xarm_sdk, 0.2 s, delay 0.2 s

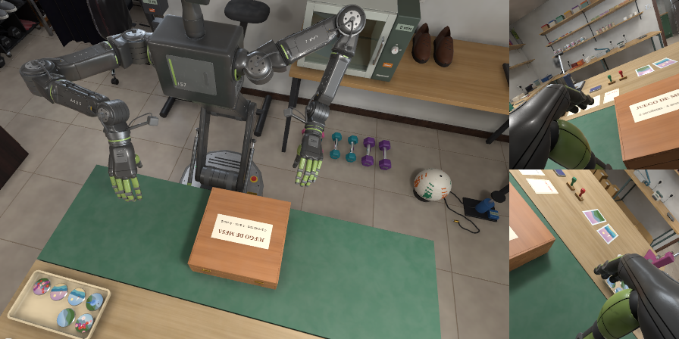R 480 -53 1047, 0 0 -100, 93 37 0, 96, tips 15 -12 123, 21 104 125, 4 106 126, -13 107 122, -28 105 102. L 290 420 984, 52 -16 -84, -85 -20 -49, 96, tips 15 12 123, 21 -104 125, 4 -106 125, -13 -107 122, -28 -104 103. Base. Camera 861 398 1864, -53 -12 -84, -24 97 1
right.set_servo_cartesian([480.5, -53.3, 1047.0, 179.8, 0.0, 111.9])
right.set_gripper_position(850)
right.move_thumb(15.0, -12.4, 122.9)
right.move_index(21.0, 104.0, 124.8)
right.move_middle(3.8, 105.9, 125.7)
right.move_ring(-12.6, 106.5, 121.9)
right.move_little(-28.3, 104.7, 101.9)
left.set_servo_cartesian([289.6, 420.3, 984.0, -149.6, -14.1, -84.6])
left.set_gripper_position(850)
left.move_thumb(15.0, 12.4, 122.9)
left.move_index(21.0, -104.3, 124.7)
left.move_middle(4.1, -106.2, 125.3)
left.move_ring(-12.7, -106.8, 121.6)
left.move_little(-27.9, -103.8, 102.6)
base.move(0.0, 0.0, 0.0)

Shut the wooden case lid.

finish()
